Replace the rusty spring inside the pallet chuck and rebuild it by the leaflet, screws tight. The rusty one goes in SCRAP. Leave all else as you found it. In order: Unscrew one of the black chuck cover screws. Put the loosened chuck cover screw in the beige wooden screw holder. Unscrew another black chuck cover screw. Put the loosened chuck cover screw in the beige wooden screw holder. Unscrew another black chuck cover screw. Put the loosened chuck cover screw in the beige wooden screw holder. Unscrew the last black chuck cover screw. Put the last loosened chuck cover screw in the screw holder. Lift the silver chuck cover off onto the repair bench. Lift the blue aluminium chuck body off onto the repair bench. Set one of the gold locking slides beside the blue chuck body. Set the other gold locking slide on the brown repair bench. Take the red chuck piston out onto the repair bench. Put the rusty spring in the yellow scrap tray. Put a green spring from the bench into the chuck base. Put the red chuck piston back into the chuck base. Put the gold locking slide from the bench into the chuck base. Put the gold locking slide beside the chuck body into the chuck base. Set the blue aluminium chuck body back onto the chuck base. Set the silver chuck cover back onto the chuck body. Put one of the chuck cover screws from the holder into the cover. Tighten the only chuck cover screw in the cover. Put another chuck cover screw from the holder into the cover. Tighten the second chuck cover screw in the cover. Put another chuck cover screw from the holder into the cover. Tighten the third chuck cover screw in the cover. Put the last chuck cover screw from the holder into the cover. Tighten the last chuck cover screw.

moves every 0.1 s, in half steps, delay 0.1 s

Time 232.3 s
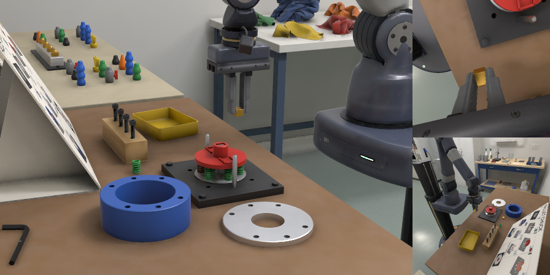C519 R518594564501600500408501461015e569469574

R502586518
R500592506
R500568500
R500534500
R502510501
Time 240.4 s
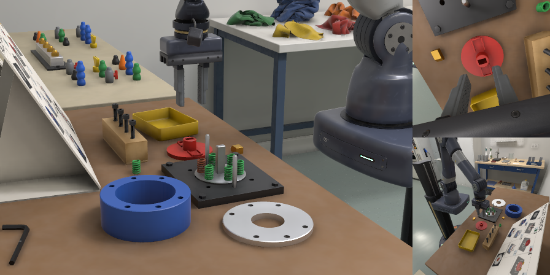C519 R496588564500600500408500462032e556473574

R532486422
R537496415500500500497
R535500413
R535500415498500499497
R535506419
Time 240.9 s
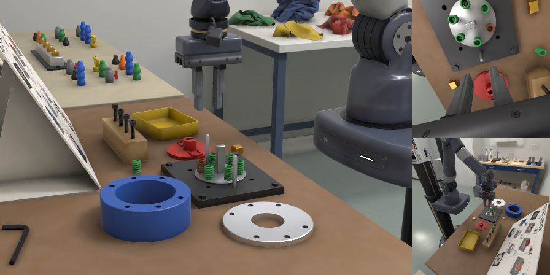C519 R504586542500600501408501462023e562471567

R532510429
R518508455
R505502487
hold
hold
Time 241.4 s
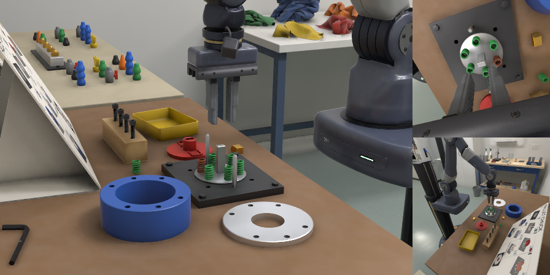C519 R509587529500600501408501462023e563472561

R483514505
R466530507
R462534506
R466534505500498500500
R480532503
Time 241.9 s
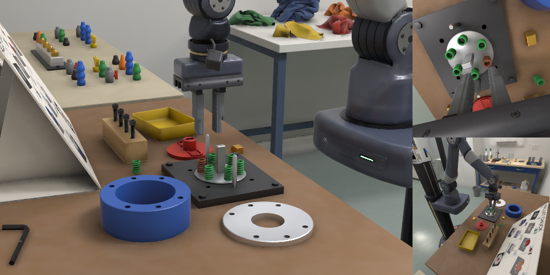C519 R502593530501600501408501462023e556475559

R493534502500500500500
R499542502
R501550503
R502546501
R502532501
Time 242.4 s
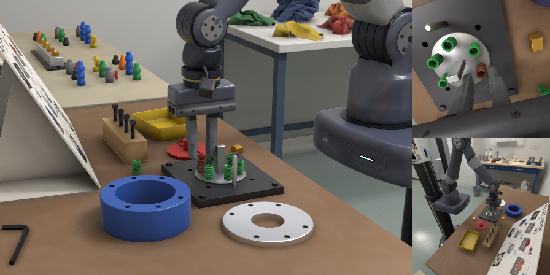C519 R501605530501600501408501461023e548480556

R501516503
R501504503
hold
R502498501500500500477
hold
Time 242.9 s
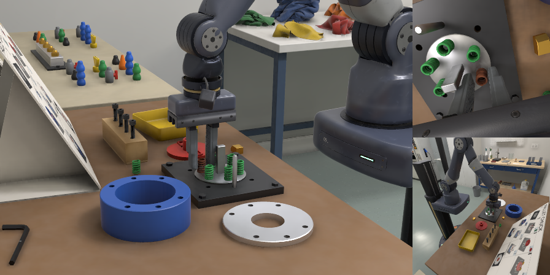C519 R501609530501600501408501461023e545482554

hold
hold
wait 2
R499488502
R499474502
R502460501
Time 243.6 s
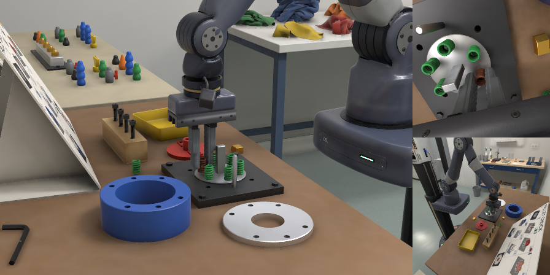C519 R501608530501600501408501461015e546482554

R502450501
R500442500
R498444506
R490458533
R484470562
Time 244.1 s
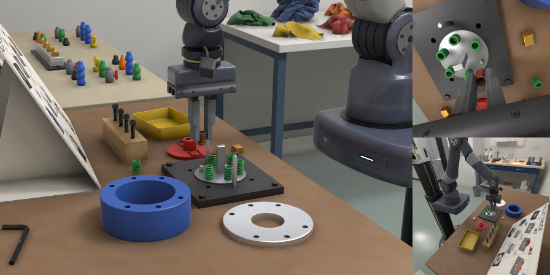C519 R500594531501600501408501461015e554477559

R479484582
R475496593
R473500599
R473500599
R475500599
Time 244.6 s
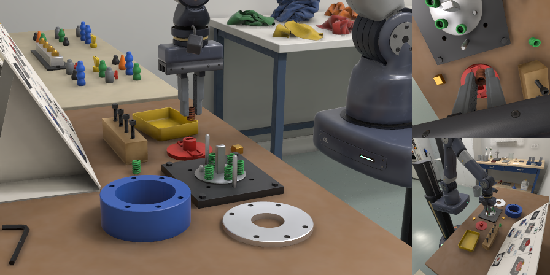C519 R495590553501600500408501461015e554474569

R475500599
R473500601
R474500597
R476500598
R474502597
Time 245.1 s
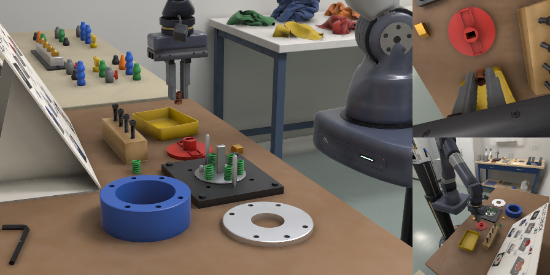C519 R488591580501600500408501461015e551476579

R477508589
R479520577
R486548550502500501500
R494568523
R499548508
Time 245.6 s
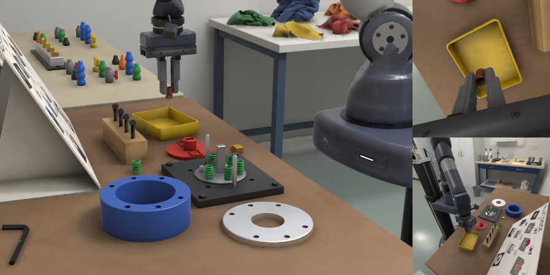C519 R483596601501600500408501461015e543480589

R501514503
hold
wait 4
R503500499
hold
hold
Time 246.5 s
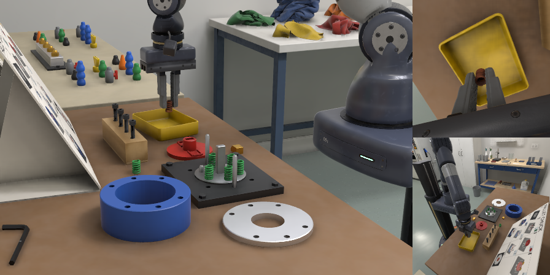C519 R483602602501600500408501461015e540483590

hold
R500528500
R500556500
R500550500
R502526501
R502510501
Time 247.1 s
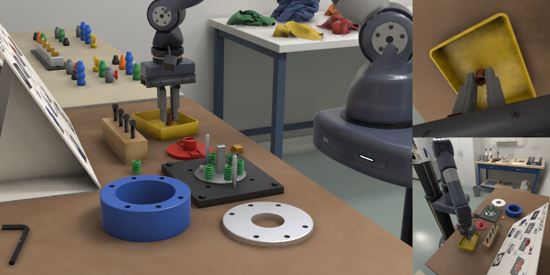C519 R482611602502600500408501461015e535487591

hold
hold
R500502500500500500513
hold
hold
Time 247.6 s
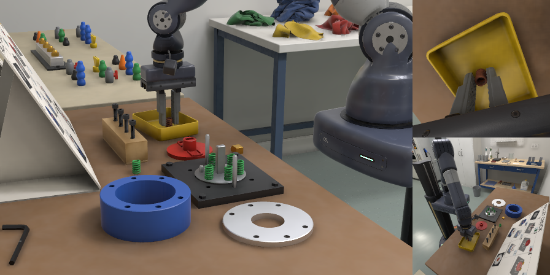C519 R482612602501600500408501461023e534488591

R503498499
hold
hold
hold
R500478500
R500456500
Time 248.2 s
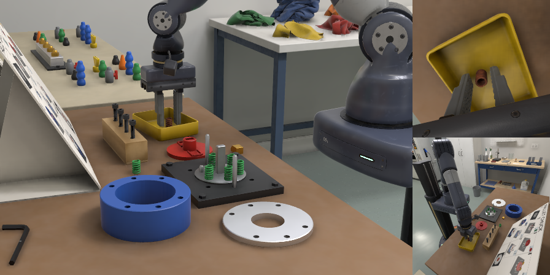C519 R483613602501600500408501461028e534488591

R503428499
R502412494
R497422473
R491446448
R488472421
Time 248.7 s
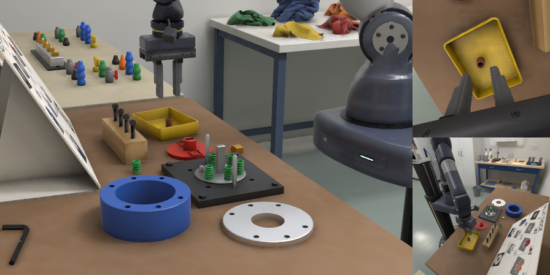C519 R482594600501600500408501461028e544480588

R486492404
R484500397
R484500397500500500503
R486498397
R486500397
